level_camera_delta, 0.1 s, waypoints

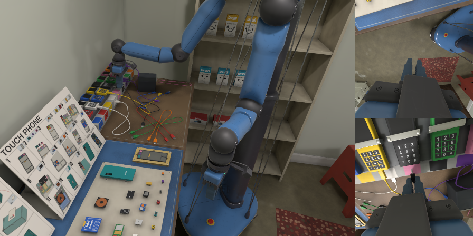R -269 694 1337, -1 100 0, 11 0 99, 11. L 169 679 586, 0 100 0, 50 0 87, 13. Base. Camera 792, 4 55 83, 100 -8 0

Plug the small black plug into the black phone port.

R490500500500500500489 L500500500500500500499 B500500500
